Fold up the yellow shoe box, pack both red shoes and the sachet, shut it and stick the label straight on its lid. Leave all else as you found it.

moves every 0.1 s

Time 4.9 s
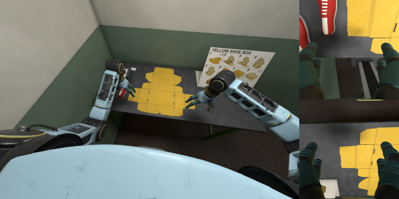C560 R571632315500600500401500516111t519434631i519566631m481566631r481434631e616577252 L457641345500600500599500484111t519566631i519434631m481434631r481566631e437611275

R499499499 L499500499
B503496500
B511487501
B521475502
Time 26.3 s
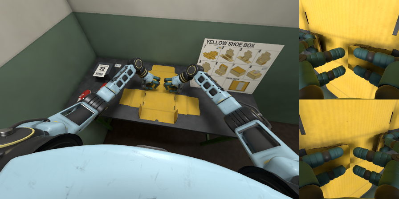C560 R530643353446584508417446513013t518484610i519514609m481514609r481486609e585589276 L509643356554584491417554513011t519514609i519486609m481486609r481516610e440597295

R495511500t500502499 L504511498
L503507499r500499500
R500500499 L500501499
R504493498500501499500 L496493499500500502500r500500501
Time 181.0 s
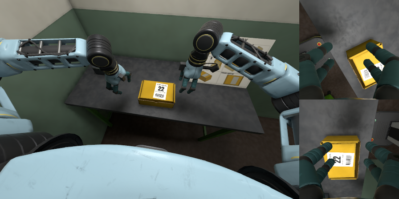C560 R542596325500600500486500401059t518462631i519537631m481538631r481462631e602557280 L464599328501597524551479583059t519538631i519462631m481462631r481538631e391539291

hold
hold
hold
hold
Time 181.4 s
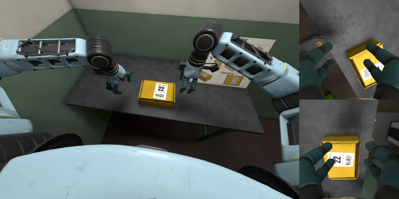C560 R542596325500600500486500401059t518462631i519537631m481538631r481462631e602557280 L464599328501597524551479583059t519538631i519462631m481462631r481538631e391539291

done
